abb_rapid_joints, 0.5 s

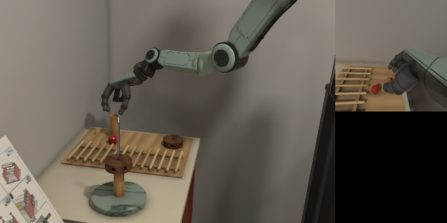R joints 32 25 59 33 -54 -15, 697 -222 134, 14 40 -91, 94 -35 -1, 50, tips 19 22 149, 31 90 150, 8 91 150, -13 48 80. Torso joints 843. Camera 246 1213 712, 15 -92 -36, -98 -17 3
MoveAbsJ [31.7,25.5,58.8,33.5,-53.9,-15.3], vmax, fine, tool0;
g_MoveTo 49.9;
Set_thumb [19.4,21.6,148.5];
Set_index [30.7,90.4,149.7];
Set_middle [8.2,90.8,149.7];
Set_ring [-13.3,48.4,79.6];
Set_torso [842.9];

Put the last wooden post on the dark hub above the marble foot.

MoveAbsJ [31.9,26.7,55.1,33.4,-51.0,-15.8], vmax, fine, tool0;
g_MoveTo 49.8;
Set_thumb [19.0,21.6,149.0];
Set_index [30.4,90.4,150.4];
Set_middle [8.2,90.8,150.4];
Set_ring [-13.3,48.3,79.6];
